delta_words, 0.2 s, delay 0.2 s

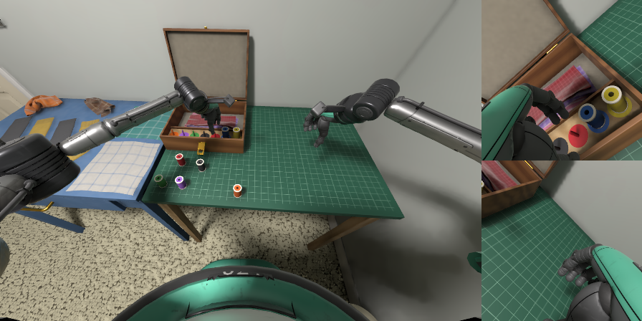R 239 373 395, 0 100 1, -14 -1 99, 60, tips 15 9 124, 21 84 125, 4 85 126, -13 85 122, -28 87 110. L -104 419 497, 1 100 -1, -13 -1 -99, 45, tips 15 -17 125, 24 -76 126, 7 -77 125, -10 -40 66, -21 -39 60. Base. Head 0 48. Camera 547, 0 79 61, 100 0 0

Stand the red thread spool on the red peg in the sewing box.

R right 0 tipaway 0 close 1i500500500m500500500r500500500 L left 56 down 3 near 33 cw 4t500500500m499500501r500500500l500500500
